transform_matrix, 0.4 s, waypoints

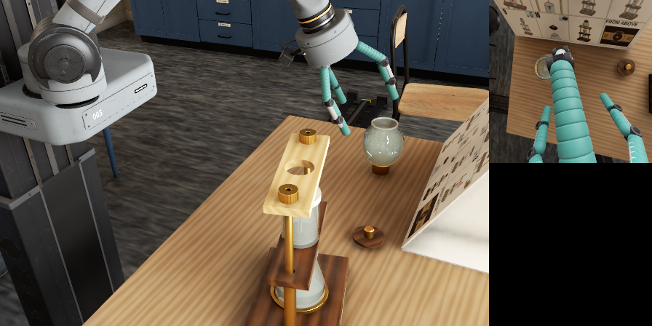R 576 261 183, 36 24 -90, 76 -64 13, 120. Camera 835 -647 638, -43 74 -52, 88 48 -6
matrix: 0.548 0.756 0.358 0.576 0.728 -0.642 0.242 0.261 0.413 0.128 -0.902 0.183; gripper: 0.120

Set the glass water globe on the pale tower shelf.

matrix: 0.312 0.881 0.356 0.579 0.870 -0.416 0.264 0.320 0.381 0.227 -0.896 0.144
